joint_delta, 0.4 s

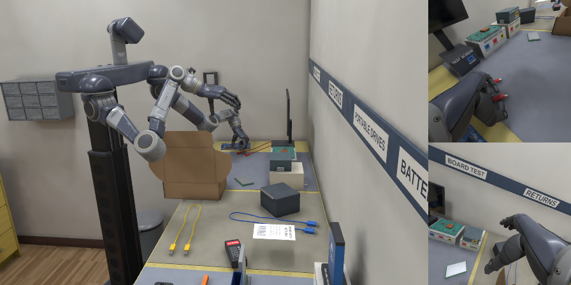R joints 11 69 -46 108 33 -94 58, 506 35 372, 24 38 -89, 94 13 31, 96, tips 15 -12 123, 21 106 124, 4 106 125, -13 107 122, -28 104 102. L joints 40 50 61 53 -8 -113 -89, 357 513 21, -12 -39 -91, -95 31 0, 11, tips 17 -28 106, 17 -66 108, 6 -43 74, -10 -40 66, -22 -39 60. Torso joints 673. Base. Camera 1058 -1208 656, -42 86 -30, 90 42 -6

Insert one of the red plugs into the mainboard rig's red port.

L466517497485506521538501t500500500i500500500m500500501r500500499l500500500 B500500500
